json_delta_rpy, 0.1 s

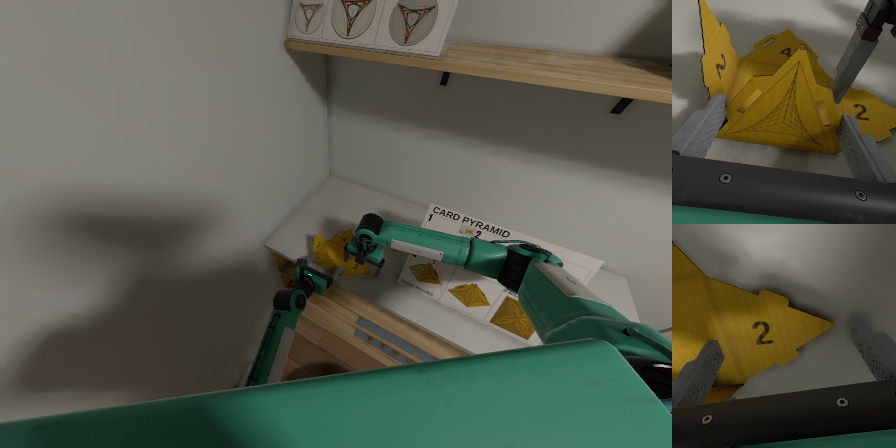R 535 -151 30, 1 3 -100, -58 -82 -3, 110. L 553 -22 40, 76 -53 -38, -57 -82 0, 95. Base. Head -7 49. Camera 131 -10 737, 65 -8 -75, -12 -99 0

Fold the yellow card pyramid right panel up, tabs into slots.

{"right": {"position": {"x": 1.6, "y": 1.3, "z": -4.4}}, "left": {"grip": 0.78}}
